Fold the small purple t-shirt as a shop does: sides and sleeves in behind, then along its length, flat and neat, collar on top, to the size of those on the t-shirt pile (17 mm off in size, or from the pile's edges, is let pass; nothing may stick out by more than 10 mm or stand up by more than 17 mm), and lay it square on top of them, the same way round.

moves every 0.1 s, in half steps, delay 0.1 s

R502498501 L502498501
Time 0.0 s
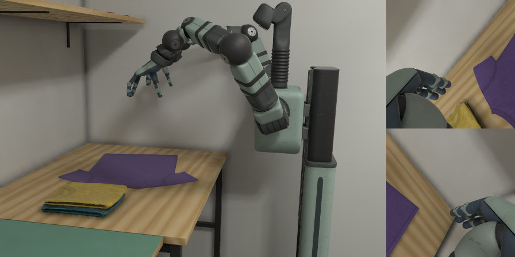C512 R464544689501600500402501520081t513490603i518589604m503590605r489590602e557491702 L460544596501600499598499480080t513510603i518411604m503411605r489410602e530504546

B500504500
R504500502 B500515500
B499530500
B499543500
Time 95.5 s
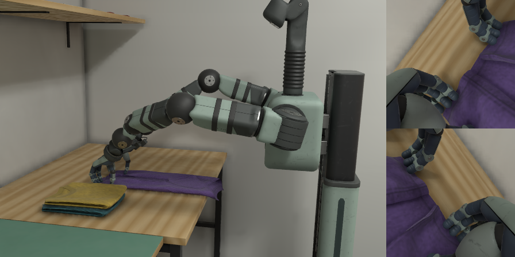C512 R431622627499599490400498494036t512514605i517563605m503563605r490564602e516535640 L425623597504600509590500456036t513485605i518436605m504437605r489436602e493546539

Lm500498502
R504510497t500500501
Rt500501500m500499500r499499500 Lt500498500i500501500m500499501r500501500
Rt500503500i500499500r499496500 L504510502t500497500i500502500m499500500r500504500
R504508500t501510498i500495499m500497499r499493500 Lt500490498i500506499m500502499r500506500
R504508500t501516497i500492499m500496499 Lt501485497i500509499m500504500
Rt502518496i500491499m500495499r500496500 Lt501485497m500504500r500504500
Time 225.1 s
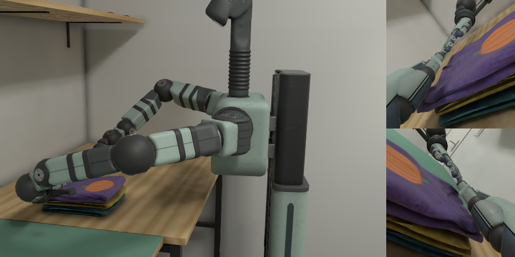C512 R414617577497588452443459429025t547587562i523620582m504629585r485622582e473548657 L406617528513587547529542414024t546413562i522380582m504372586r485379582e470561467

R500522500 L501522503501500498500
R502518501 L502518501
R504514502 L504514502
R504510502 L504512502
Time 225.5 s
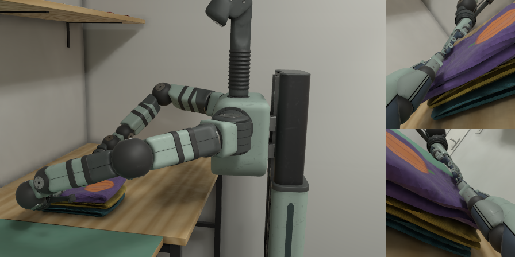C512 R414622577497588452443459429025t547587562i523620582m504629585r485622582e472551657 L406622528514587547530542414024t546413562i522380582m504372586r485379582e469564468

L502506501
hold
R502500501
Rr501499500
hold
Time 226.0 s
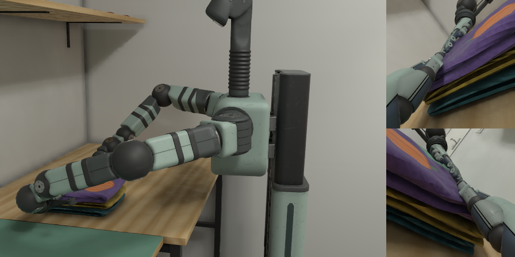C512 R414623577497588452443459429025t547587562i523620582m504629585r485623581e472552656 L406623528514587547530542414024t546413562i522380582m504372586r485378582e469564468

R502502501 L502502501
R502504501 L502504501
R502504501 L502506501
hold
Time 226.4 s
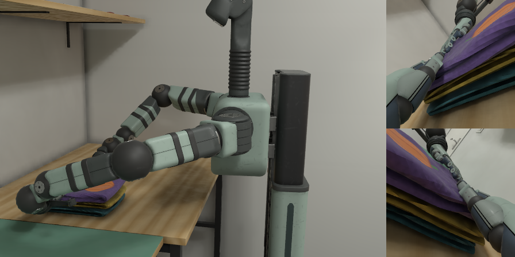C512 R414624577497588452443459429025t547587562i523620582m504629585r486623580e471552656 L406624528513587547530542414024t546413562i522380582m504372585r485378581e469565468

R499502502r500498502 L499502502
R496500503 L496500503
R495500502m500499501r499498503 L494500504
R495500502 L494500504
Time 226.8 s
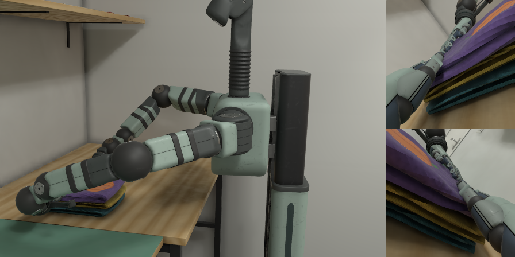C512 R414624577497588452443459429025t547587562i523620582m504629585r487622580e471553656 L405624528513587548530542414024t546413562i522380582m504371585r486377581e468565469

R496500503r498498503 L494500504r499502502
R496500503 L495498502
R496500503r498498503 L496498503r499502503
R496500503 L496498503
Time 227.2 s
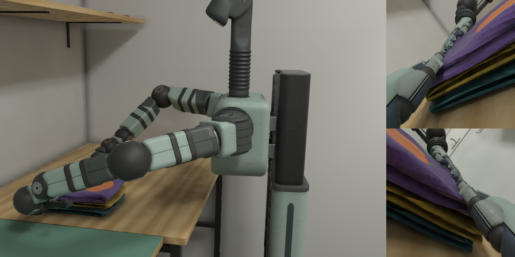C512 R412624577496588452443459429025t547587562i523620582m504629586r486622581e471553656 L404624529513587547529542414024t546413562i522380582m504371585r486378581e467565471

Rm499500500 L497500501r499502502
Rr498497502 Lr499501501
Lr499501501
hold
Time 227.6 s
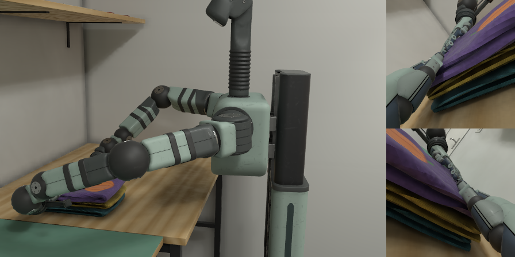C512 R412624577497588452444458429025t547587562i523620582m504629586r485622582e471553655 L403624529513587547530542414024t546413562i522380582m504371585r485378582e466565472

hold
R502500501
R502494501r500499502 L504490502
R502482501m500499500 L504478502r499502501
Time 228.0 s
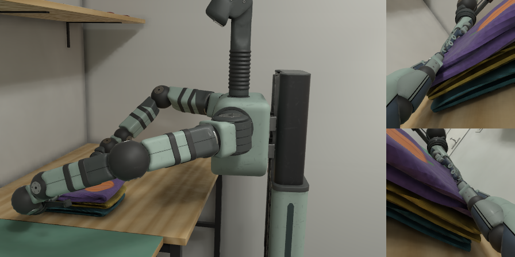C512 R412624577497588452443459429025t547587562i523620582m503629586r484621582e471553655 L403624529514587547530542414024t546413562i522380582m504371585r485378582e466565471

R504472502 L504470502
R504470500m501500500r501500500 L504468500499500502500r500499499
R504474500m500501500r501501499 L504472500
R504476500 L504476500r501499499
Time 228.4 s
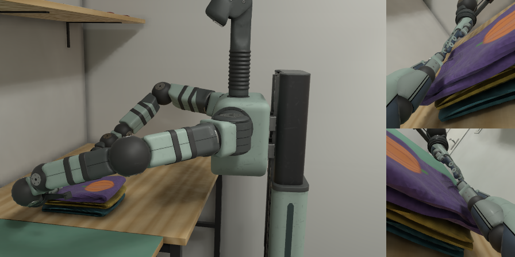C512 R412618577497588452443459429025t547587562i523620582m504629585r485621583e472549656 L403618529513587547529542414024t546413562i522380582m504371585r484378582e468562469

R510482498499498502500 L511480501499504502500
R521484494500494504500 L522484500500506504500
R536488491503488508500e506494510 L538488499501510507500
R550488489503484512500 L553490497501516512500
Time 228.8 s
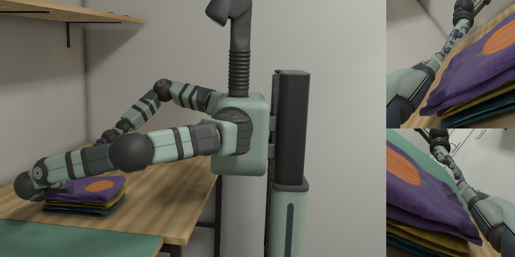C512 R417615576496588453449457425025t547587562i523620582m503629586r485622582e473546658 L409615528512588546523543413024t546413562i522380582m504371585r485379582e470559466

R557492488503482512500 L560492496502518514500
R558494486503480512500 L562494497502518514500
R558498486503480512500 L562498497501518512500
R558502486503480512500 L561500499501520512500e523500480
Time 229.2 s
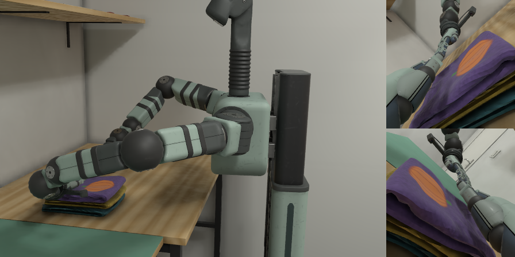C512 R428614573494588454463455419025t547587562i523620582m503629586r485622582e475543660 L420614528510588546508545411024t546413562i522380582m504371585r485379582e477556459

R560506487503480512500 L563504499502520514500e524500478
R560508487505480513500 L563508498502518514500e527496482
R551508487503482512500 L555510498501516512500e519496485
R541512489502486510500 L543512499501514507500
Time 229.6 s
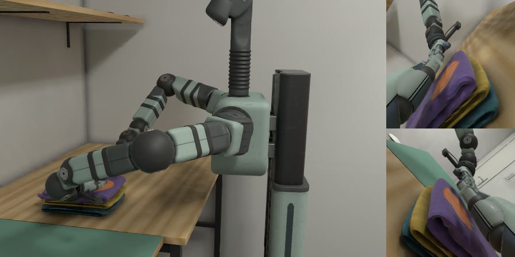C512 R441616570492589455481454413025t547587562i523620582m503629586r485622582e476542660 L434616527507589546490546412024t546413562i522380582m504371585r485379582e482555455

R528516493502492505500 L527514500500508504500
R514518498501496503500 L513516500501504503500
R506520501 L506520501
R502522501 L504524502
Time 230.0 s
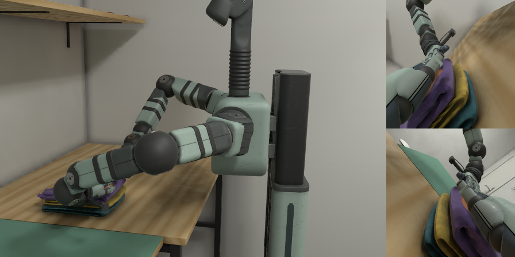C512 R444620569491589455484454412025t547587562i523620582m503629586r485622582e475544660 L436619527507588546487547413024t546413562i522380582m504371585r485379582e483556454

R502526501 L504526502
R502530501 L504530502
R504524502 L502524501499500502500
R502512501
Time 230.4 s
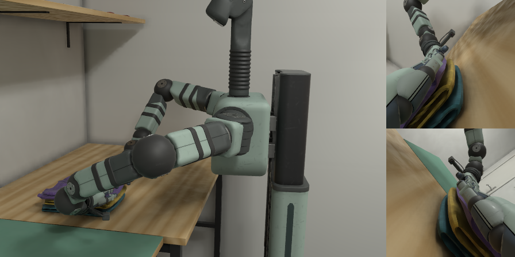C512 R444625569491589455484454412025t547587562i523621582m503629585r485622582e473548658 L437625527507588546486547413024t546413562i522380581m504371585r485378581e482558455

hold
hold
L502500501
Rm500498501r500499501
R502502501i499499500 L502502501m500500501r500501501
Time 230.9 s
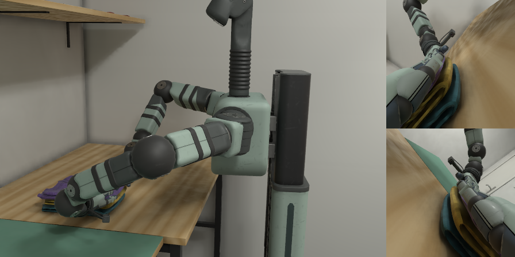C512 R444626569491589455484454413025t547587562i523621581m503630585r485622581e473548658 L437625527506588546486547413025t546413562i522379581m504371585r485378581e482559455

R504506502 L502504501
Rm501498502r500498501 L502506501r500501502
R501506503r500498502 L502506501
R501508503
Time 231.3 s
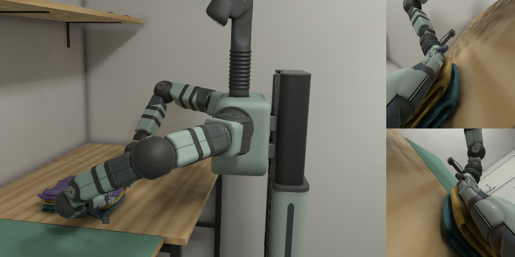C512 R444626569491589454484454413025t547587562i522621580m504630584r485622580e473549658 L437626527506588547486547413026t546413562i522379580m504370585r485377580e481559455

Ri500499501 L504506502r500503503
R503508504i501499502m501497504 Li501501502m500502502
Rr501497504 L502508501r500503504
R501508503 Li501502503
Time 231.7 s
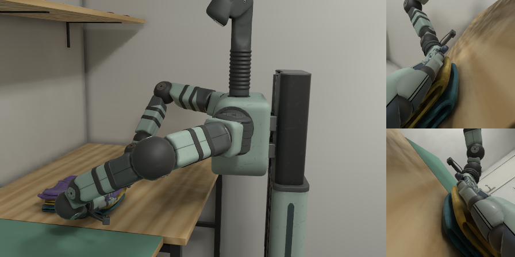C512 R444626569491588454484453413026t547587562i522621580m504630584r485623580e473549658 L437627527506588547486548413026t546413562i522378579m504370584r485377580e481559455

R502510501m501496505r501496505 Li501502502m500503503
Ri500498503 L502508501r501504505
R504510502m500495506r500495505 L502510501r501504504
Ri500497503 Lm500503503
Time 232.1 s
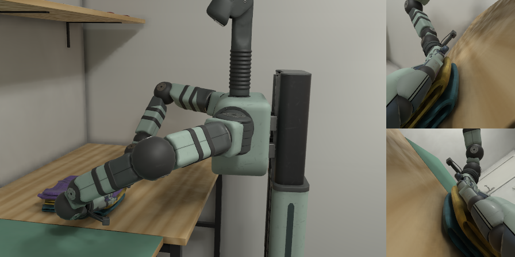C512 R444627569490588453485452413026t547587562i523622580m504630584r485623580e473550658 L437626527506588548486548413025t546413562i522379580m504371585r485377581e481560455

R503512504i500498502r500495505 Lm500503504r500504504
Ri500498502m501495506r500495506
Ri500497503 Li501501500
Rm501494507 Li501501500r500505505
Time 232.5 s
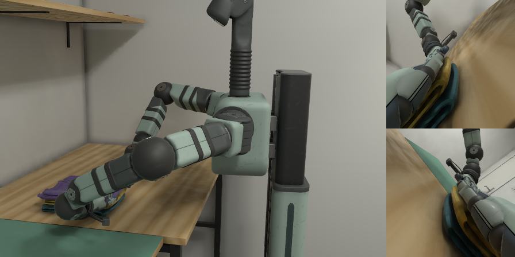C512 R444627569490588453485452414025t547587562i522621581m503630585r485623581e473550658 L437627527506588548486548414025t546413562i522378580m504371585r485378581e481560456

L502510501i501501500
Rm501494507r501494506 Li502501500m500504504
Ri500497503r501494506 Li502501499
Rm501494506r501494506 Li502500498r501505506
Rm501493506 L503512499i501500497
Rr501494506 Li501499496
R503512504 Li501500497
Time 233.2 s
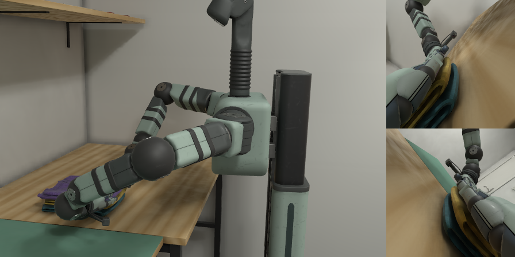C512 R443627568490588453485452414025t547587562i522620581m504629585r485622581e473550658 L437627527506588548486548414026t546413562i523378578m504370584r485377580e481560456

Ri500498503r501494507 Li501501499r501507507
Li500503503
Rm501494507 Li500502503m500505506r501508508
Li500502503
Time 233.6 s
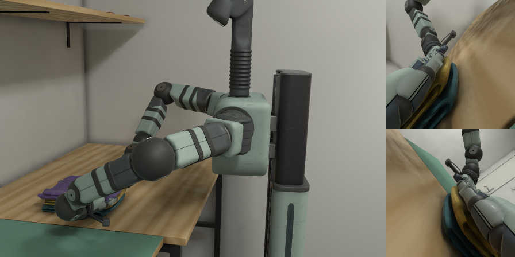C512 R443626569490588453485452414025t547587562i523621581m504629585r485622582e473550658 L437627527506588548486548414026t546413562i524378578m503370584r485377580e481560456

Li499501503m501506506
Li499502504r501508509
R503506504 L502500501i499501502m501506506
R503488504 L503482499i499502504r501508509
R503470504 L503466499i499502504
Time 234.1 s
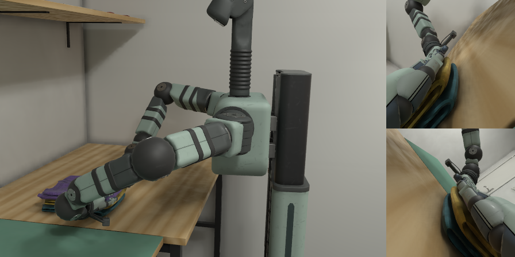C512 R443625569491588454485453413024t547587562i523619583m504627587r486620584e473548659 L437625527506588547486548413024t546413562i523379580m504373588r485380584e482559455

R502462501 L502460501i499501502m500503503
R502464501i500501498m500499501r500498501 L501462503i500501500m500498499r500502502
R499470502i500502498m499504496r499503497 L499470502i500498498m500496496r500497497
R495478502m499505495r499505495 L495476502498500499500i500498497m500496496r499494493
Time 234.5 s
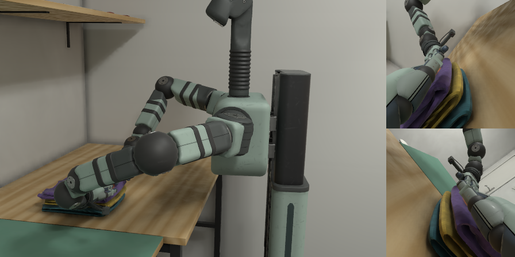C512 R443618569491589455484454412022t547587562i523619583m504624590r486617587e475542659 L436618527506589546486546413023t546413562i522382584m504373588r486384588e483555454

R485484504i500501499m499504495r499505495 L485482504r500495495
R477490506501502498500i500500499 L475490506m499500500r500496496
R472496507i500501499m500501499r500501498 L470496507498498499500
R472500507500502500500i500500499 L471500506
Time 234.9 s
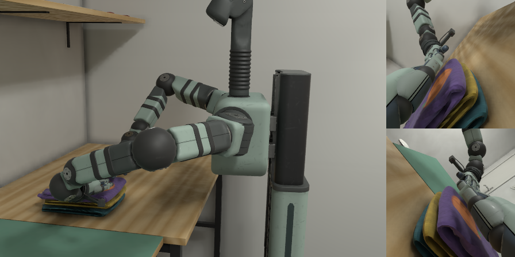C512 R439616570492589456483455412024t547587562i523620582m503628586r485621583e475541659 L432616527507589545487546412022t546413562i522381584m504374589r485378582e480554457

R474504507500502500500 L472504507498498499500
R477508506501504498500 L477508506m500500499
R487512505 L487512505500498500500
R495516502 L495516502m501500500
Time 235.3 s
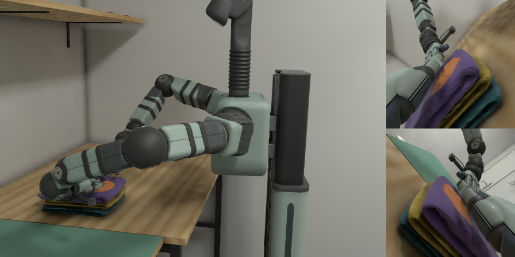C512 R434618571492590456481456412025t547587562i523620581m503629586r485621582e474543657 L426617529507589545488545412022t546413562i522381584m503375591r485378582e476555460

R500522500 L500522500m500496494
R502528501 L502526501m500495494
R502532501 L502532501
R502530501 L502528501
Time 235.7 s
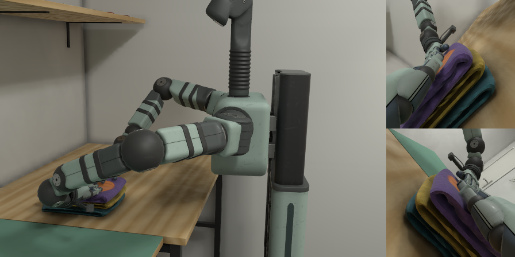C512 R433623571492590456481456412025t547587562i523620581m503629586r485621582e472547656 L426622528507589545489545412022t546413562i522381584m504374589r485378582e475558461

R501516503 L502516501
Ri500500501 Lt501500500i501498497m500500499
Li501498497m500500499
Rr500499501 Li501498496m500500498r500500499
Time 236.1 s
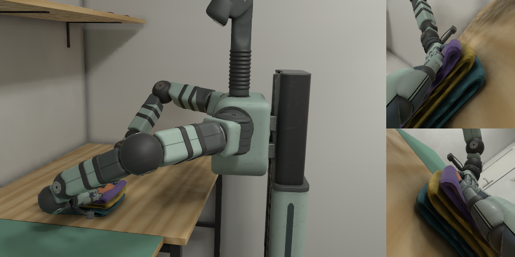C512 R433625571491589456481455413025t547588562i523621580m504629585r485622581e472548656 L426625528507589546489546412023t547413562i522380583m504373588r485378582e474559461

Rt500499501r500499502 Li501498497m500499498
Ri500499502m500499501 L502504501i502498496m500499497r499500499
R502506501 L502506501i502498496m500499496
R502508501t501499501 Li502498496m500499496
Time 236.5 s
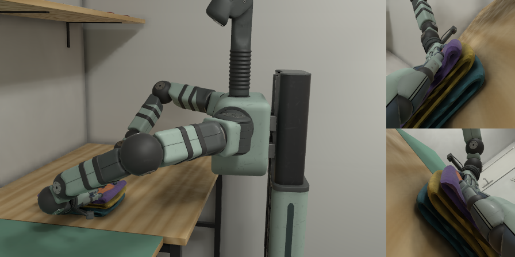C512 R433625571491589455481455413025t546588562i523621581m504629585r485622581e472549656 L426625528507589546489546412024t547413562i522379582m504372587r485378581e474559461

Ri500498502 L502506501i501498495m500498494r500501501
R503508504t501499502m500498501r500498502 L502506501i501498495
R503510504 L502506501i501498494m500499497r500501502
L502506501t499500501i501498494m500501503
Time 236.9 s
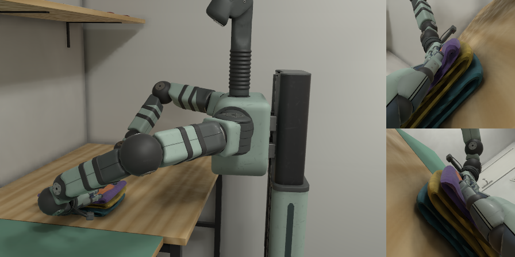C512 R433625571491589455481454413025t547587562i523621581m504629585r485622582e472549656 L426626528507589546489546412026t547412562i523377579m504370581r485377580e474559462

Rm500499502 Li501499495r500502503
L502506501i500501499m500502504
Lt501501501i499502505m500502504r500503504
R503510504 L502508501t501501502i499503507m500503504
